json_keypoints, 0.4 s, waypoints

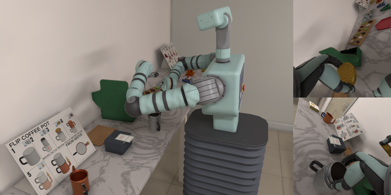R 385 -24 148, 1 -1 -100, 80 60 0, 55, tips 13 6 105, 17 73 105, 3 74 105. L 480 -17 275, 0 0 -100, -82 58 0, 60, tips 13 -4 105, 17 -77 105, 3 -77 105. Base. Camera -120 1182 832, 38 -83 -40, -91 -40 -3
{"right": {"points": [383.4, -23.1, 267.9, 355.0, -46.5, 147.8, 414.6, -1.4, 148.1], "thumb": [12.5, 6.3, 104.6], "index": [17.3, 73.0, 105.1], "middle": [3.0, 74.2, 105.2]}, "left": {"points": [479.7, -16.7, 394.6, 447.5, 6.1, 274.5, 512.7, -39.7, 274.7], "thumb": [13.0, -4.5, 104.8], "index": [17.2, -76.9, 105.4], "middle": [3.5, -76.6, 104.8]}, "base": [0.0, 0.0, 0.000]}

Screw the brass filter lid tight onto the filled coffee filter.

{"right": {"points": [382.1, -29.3, 270.0, 365.3, -53.3, 149.8, 400.4, -4.7, 150.2], "thumb": [16.7, 49.0, 92.1], "index": [16.6, 44.9, 100.1], "middle": [4.1, 56.5, 101.1]}, "left": {"points": [479.3, -16.7, 395.0, 453.5, 2.0, 274.9, 506.5, -35.8, 275.2], "thumb": [16.6, -49.0, 92.6], "index": [16.1, -45.2, 100.5], "middle": [5.0, -59.9, 102.0]}, "base": [0.4, -0.3, 0.000]}
